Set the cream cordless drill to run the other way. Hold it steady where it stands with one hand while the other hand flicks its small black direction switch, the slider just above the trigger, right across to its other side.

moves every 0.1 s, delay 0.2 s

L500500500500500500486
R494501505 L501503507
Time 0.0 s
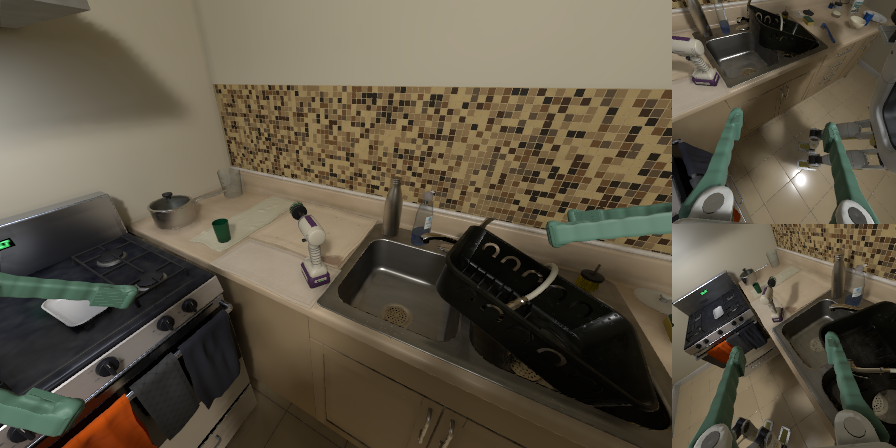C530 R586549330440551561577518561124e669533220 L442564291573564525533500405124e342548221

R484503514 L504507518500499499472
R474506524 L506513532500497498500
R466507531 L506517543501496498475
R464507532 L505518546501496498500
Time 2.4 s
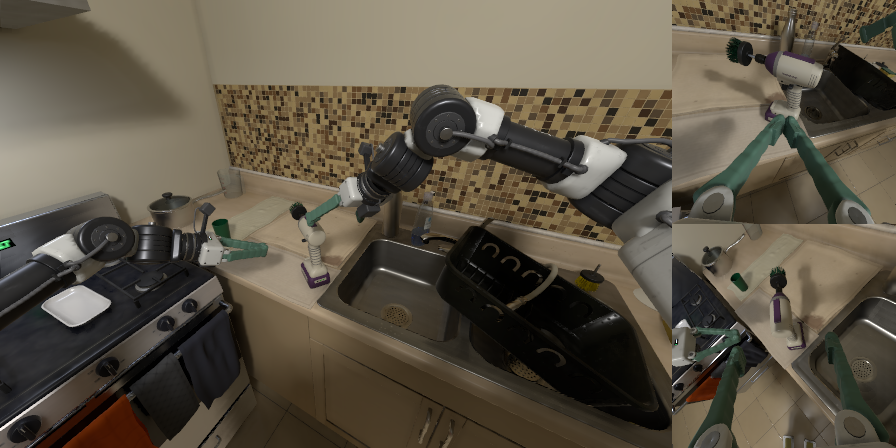C530 R499579387459572556589518543124e604533330 L454605392571544555563496422000e382570274

R489514509498502499500 L511506514
R495507505 L507502507
R498503502
R500501501
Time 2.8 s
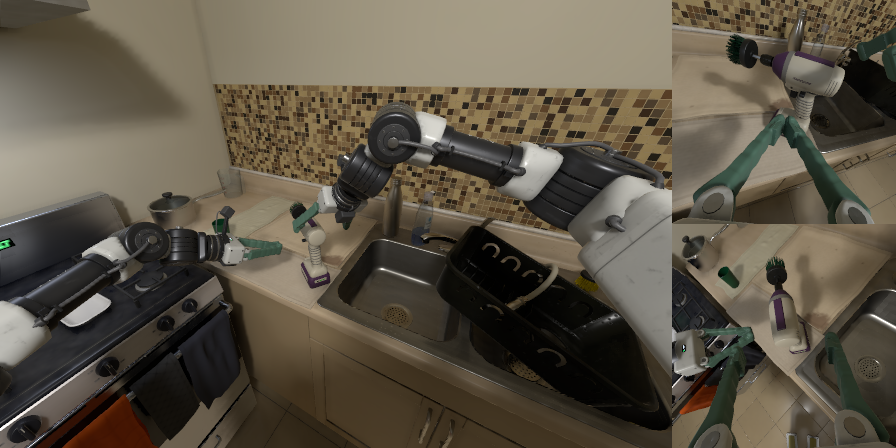C530 R491587393463576554591516539124e589535333 L460610401570542558565496424000e394571280

hold
hold
R499506504500500501491 L504499501
R497512508499500502478 L508499502500499500500
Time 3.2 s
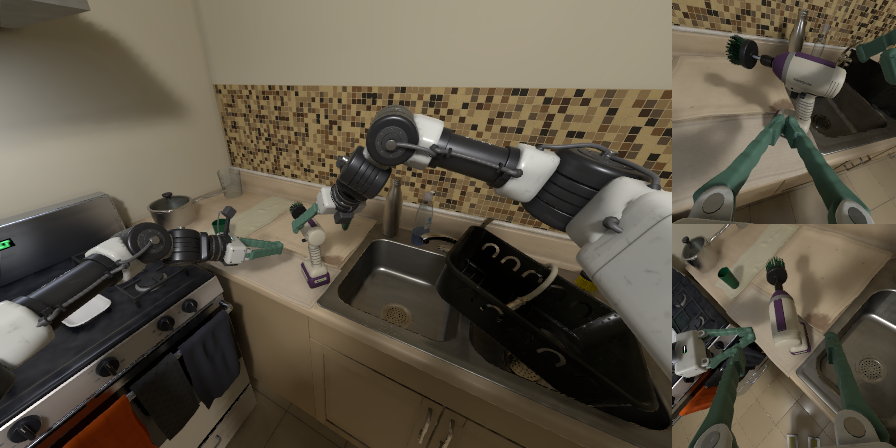C530 R491587394463576554591517538124e589536334 L461610401569542559566497425000e395571281

R496518512499499503500 L512500504499498501500
R493521514500499503477 L514500505499498502500
R492523515500499502500 L515499506499499502500
R491522515500499502484 L514499506499499502500
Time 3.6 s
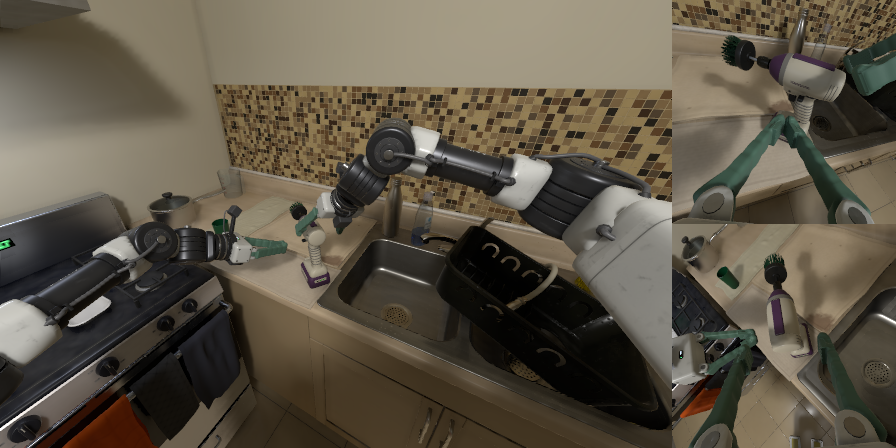C530 R489593397461575553590520539099e589539334 L464610402568543560567497426000e397571281

R492517512 L512499505
R494512508500500500460 L509500503
R496506504500500500460 L506500502
R498502501500500500460
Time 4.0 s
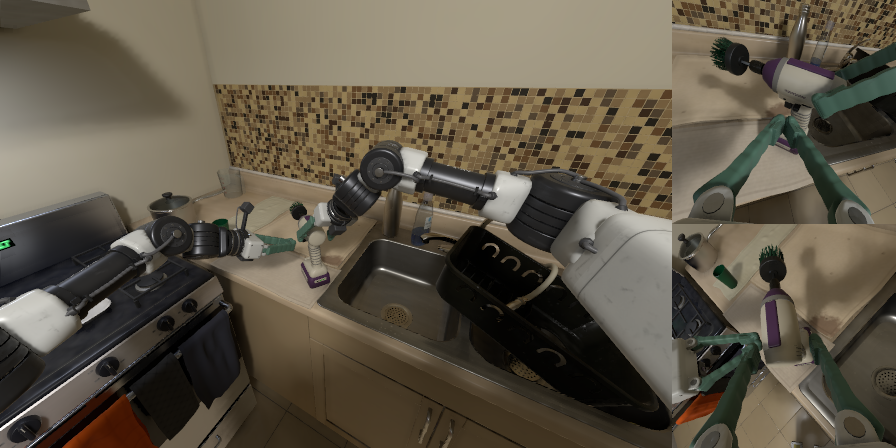C530 R486601403459574552589522540075e586545335 L470610405566545560568497427000e402569284

R500500500500500500460
R500500500500500500490 L500500500
R500500500500500500490
R500500500500500500490
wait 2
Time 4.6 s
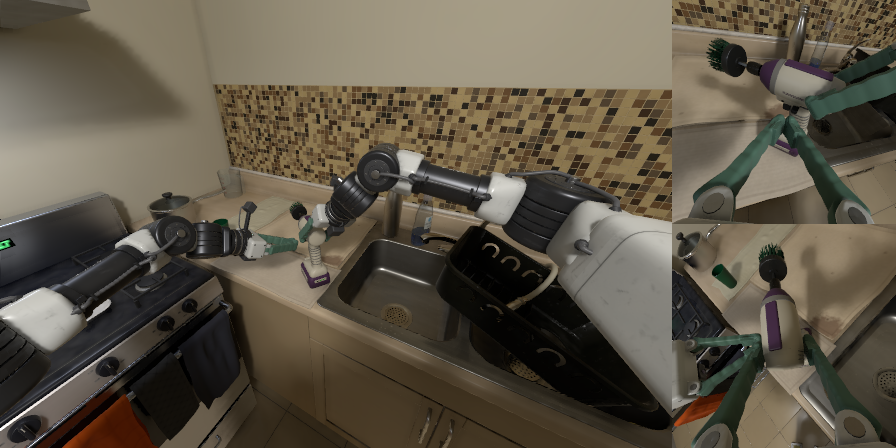C530 R485602404459575552589521540058e585546335 L471610405566545560568497427000e403569285

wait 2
L502500501
L505500502
L506500502
L506500502
L507500502
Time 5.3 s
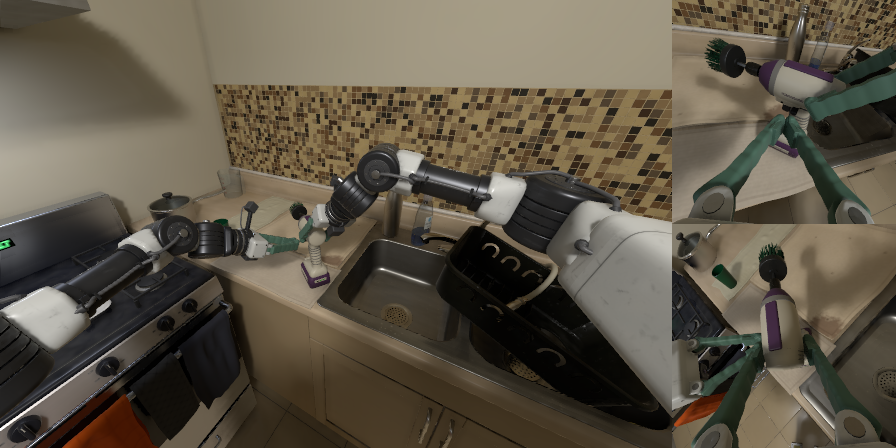C530 R485602404459575552589521540058e585546335 L472610405566545560568497427000e404569285

L507500503
L506500503
L507500503
L506500502
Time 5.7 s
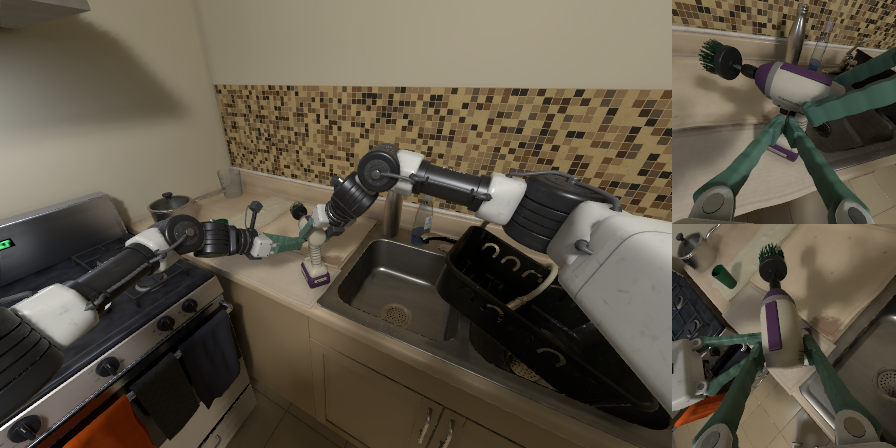C530 R485602404459575552589522539058e585546335 L475610407566545560568497427000e406569286

L505500502
hold
L503500501
hold
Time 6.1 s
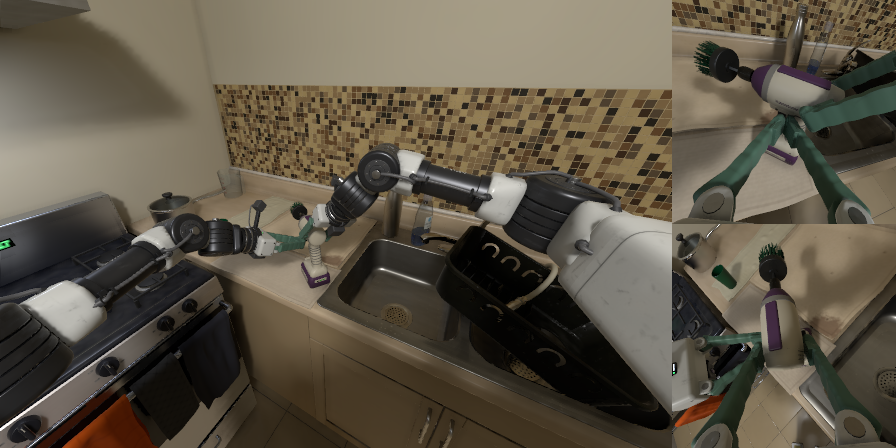C530 R485602404459575552589522539058e585546335 L476610407566545560568497427000e409568287

hold
L497500499
R499500499501499500540 L491499496500500500510
R499500500500500500540 L484498493500500500508
R499500500500500500540 L481497492500500500538
R499500500500500500540 L479496492
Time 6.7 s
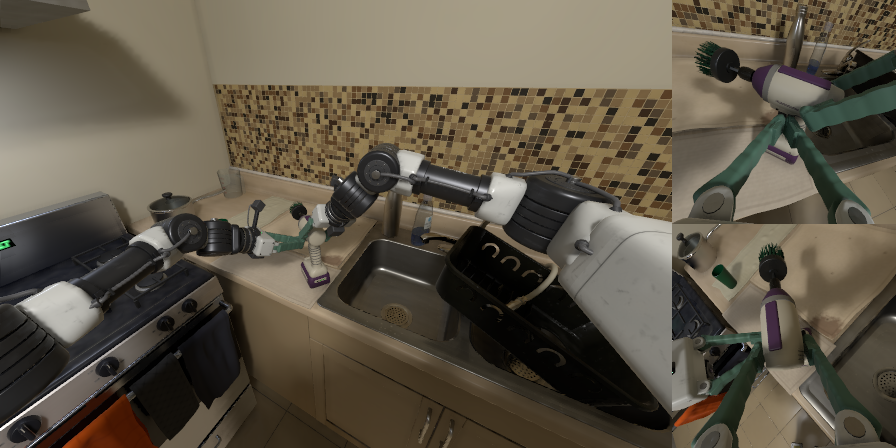C530 R485602404459574553589522540058e585546335 L475609407566545560568498427001e407568286

R501499499500500500540 L480495491500500500540
R505491495500500500540 L481493491500500500540
R509481489500500500529 L481493492500501500540
R512471485 L481491492500501500540
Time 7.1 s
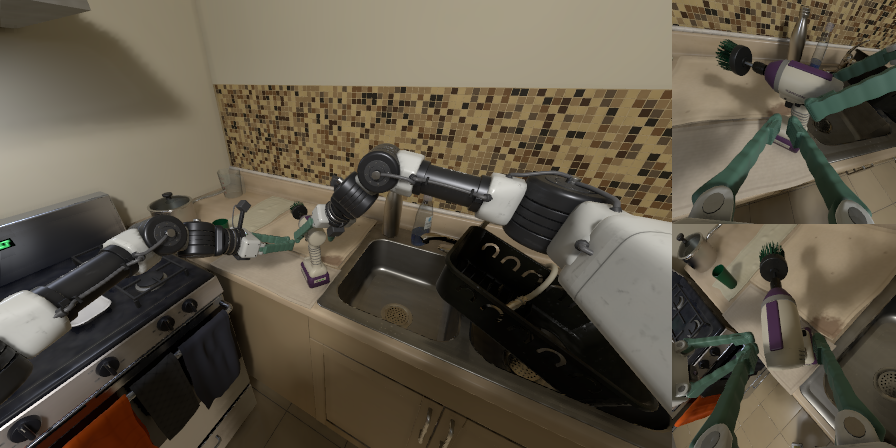C530 R485602403459574553589522539095e585546335 L467608403566545560568498427015e398569282

R513464483e513477497 L482490492500500500540
R513459484 L483488492500500500540
R511459485 L484488493500500500540
R509466489 L487489495500500499539
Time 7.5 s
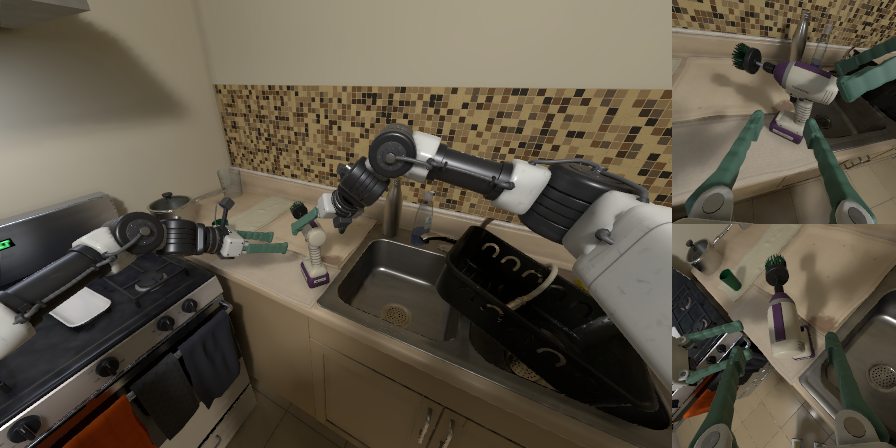C530 R490590398458574553589522540124e591540334 L459604399566545560568498427071e390568279

R506476493e505479496 L492493497
R503488497 L496496499
hold
R500501500
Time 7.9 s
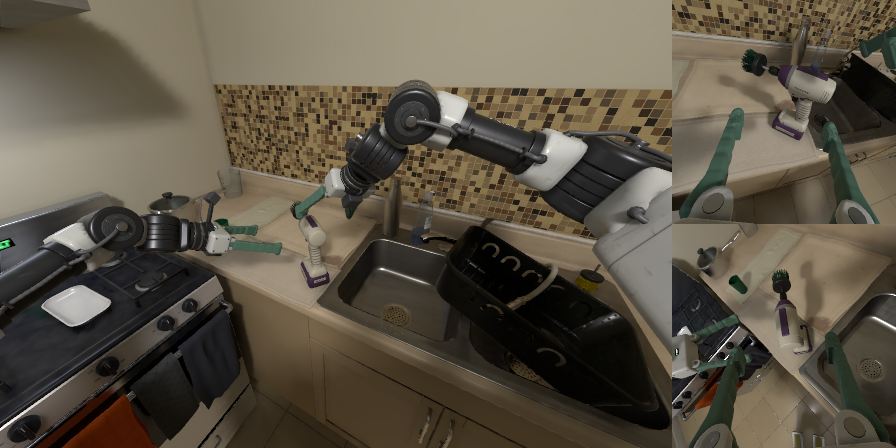C530 R494576393459574553589522540124e594531332 L453599397566544560568497427124e385567277

L500501500
hold
hold
hold
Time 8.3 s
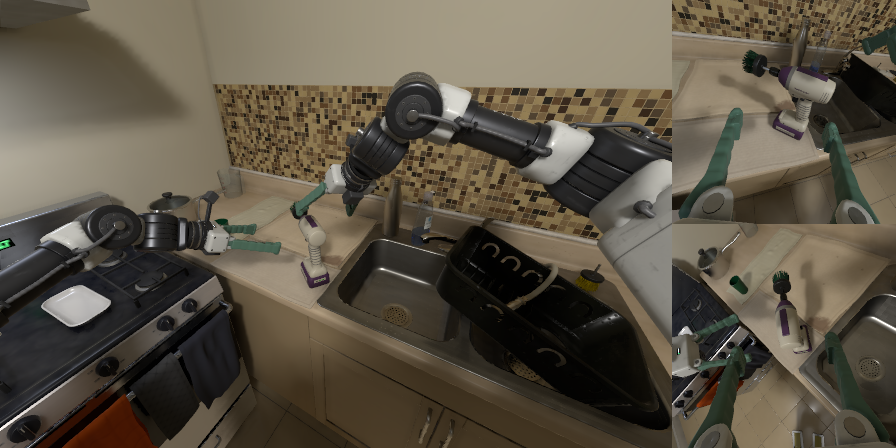C530 R494575393459574553589522539124e594529332 L453599397566544560568497427124e385567276

hold
hold
hold
hold
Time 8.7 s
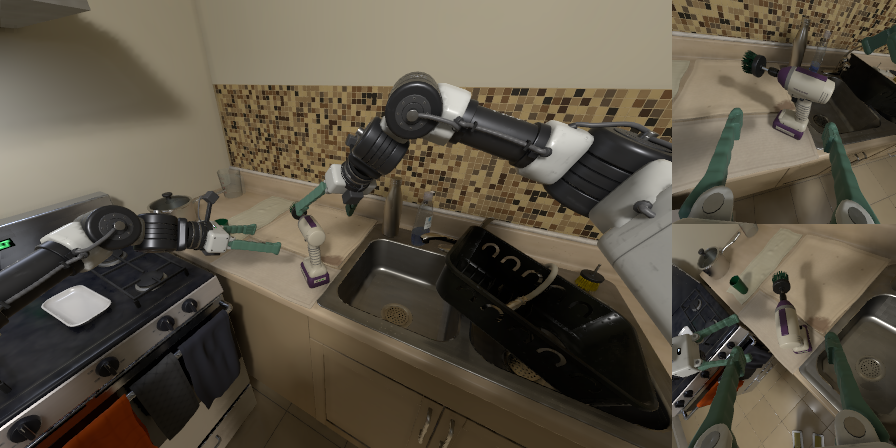C530 R494575393459574553589522539124e594529332 L453599397566544560568497427124e385567276

hold
hold
hold
hold
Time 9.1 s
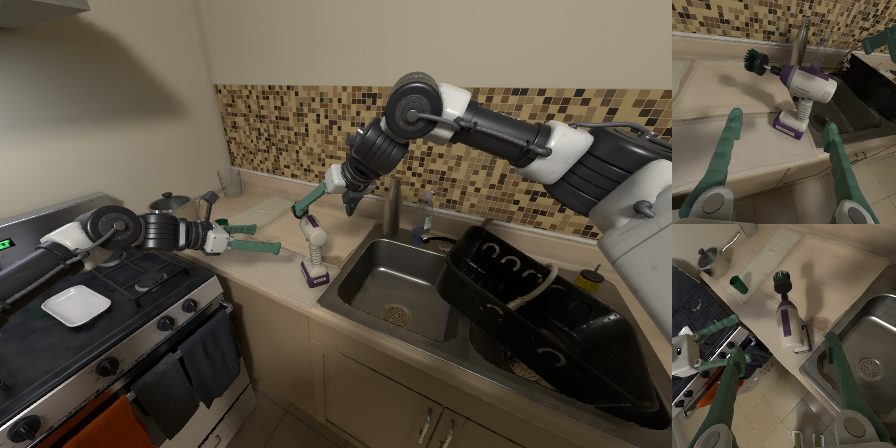C530 R494575393459574553589522539124e594529332 L453599397566544560568497427124e385567276

hold
hold
hold
hold
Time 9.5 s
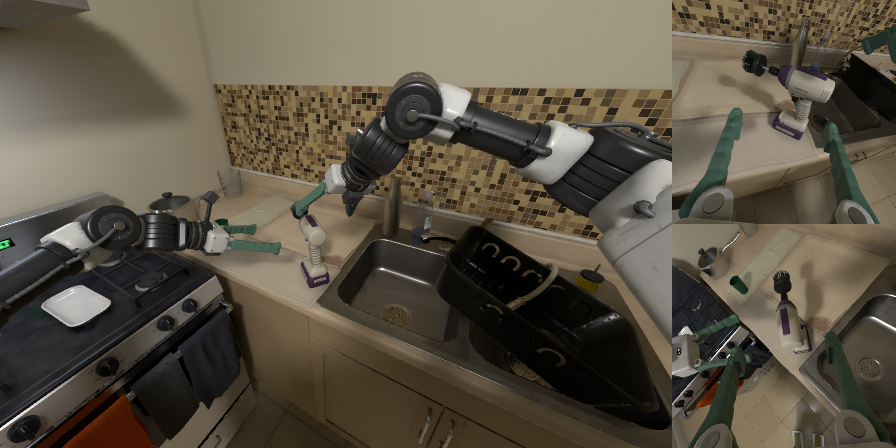C530 R494575393459574553589522539124e594529332 L453599397566544560568497427124e385567276

hold
hold
hold
hold
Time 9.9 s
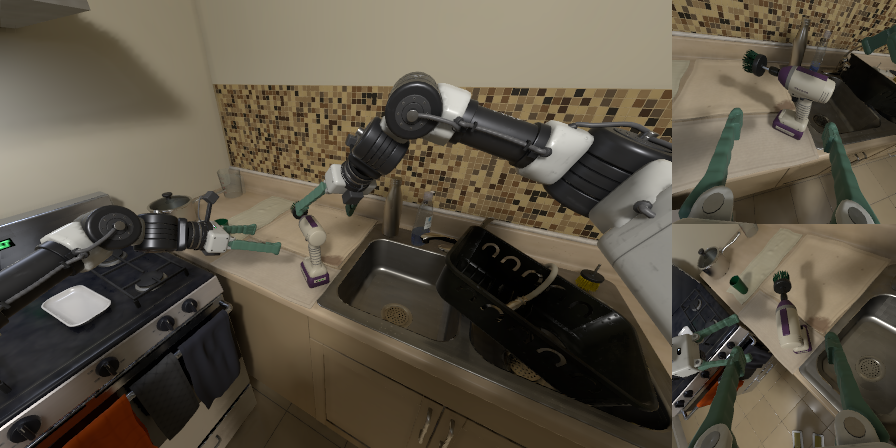C530 R494575393459574553589522539124e594529332 L453599397566544560568497427124e385567276

hold
hold
hold
hold
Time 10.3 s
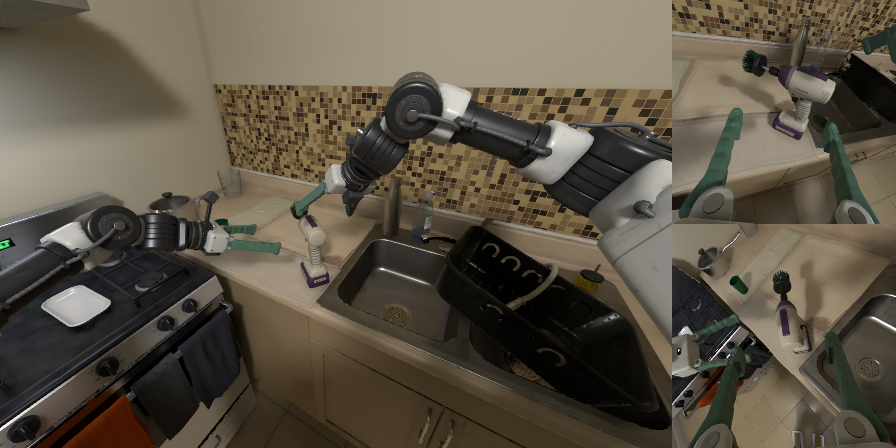C530 R494575393459574553589522539124e594529332 L453599397566544560568497427124e385567276

hold
hold
hold
hold
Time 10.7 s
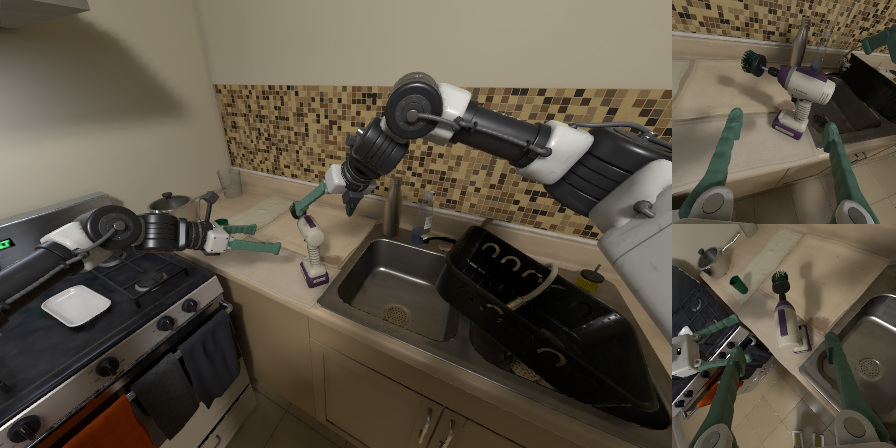C530 R494575393459574553589522539124e594529332 L453599397566544560568497427124e385567276

hold
hold
hold
hold
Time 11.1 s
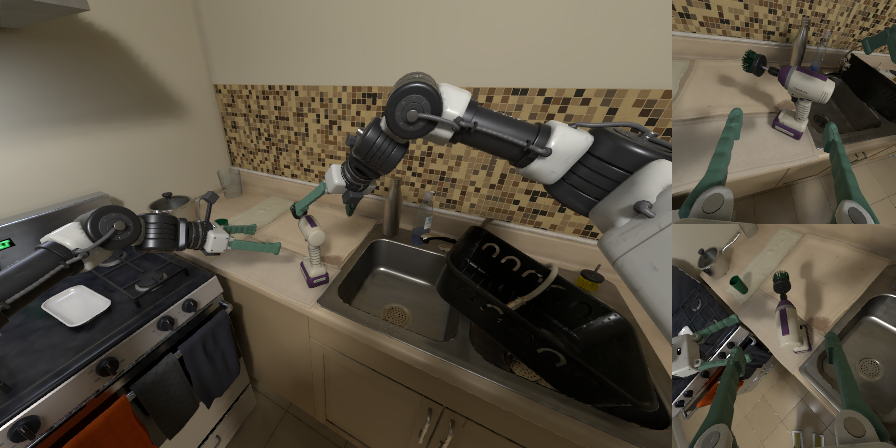C530 R494575393459574553589522539124e594529332 L453599397566544560568497427124e385567276

hold
hold
hold
hold
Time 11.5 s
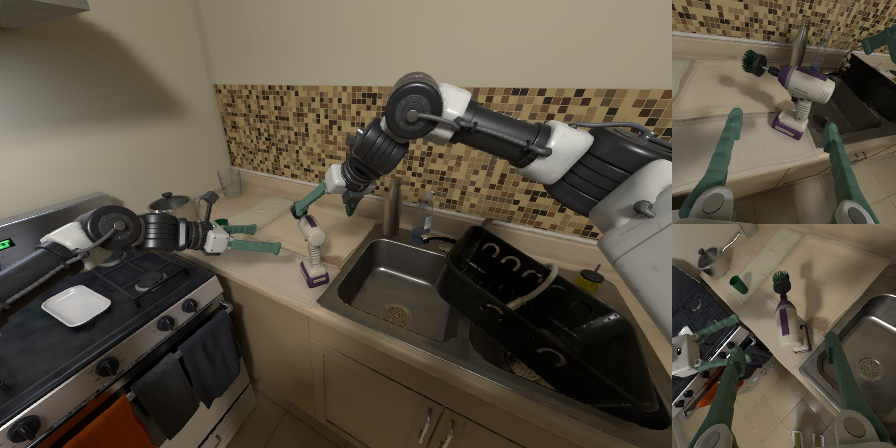C530 R494575393459574553589522539124e594529332 L453599397566544560568497427124e385567276

hold
hold
hold
hold
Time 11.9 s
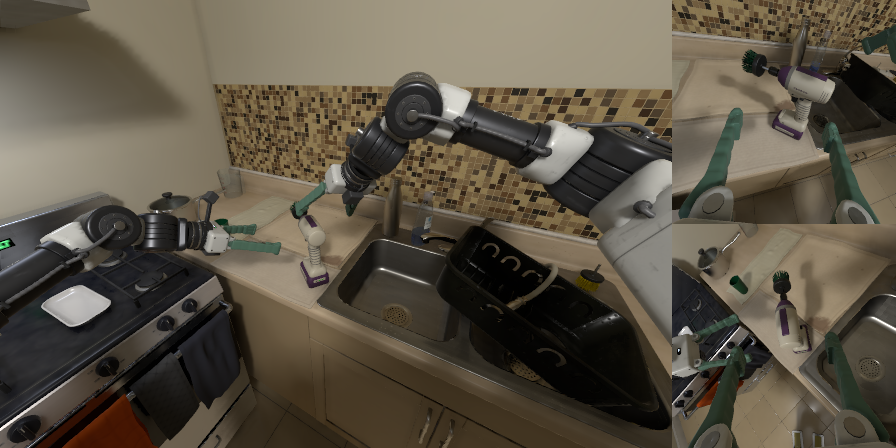C530 R494575393459574553589522539124e594529332 L453599397566544560568497427124e385567276

hold
hold
hold
hold
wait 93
done
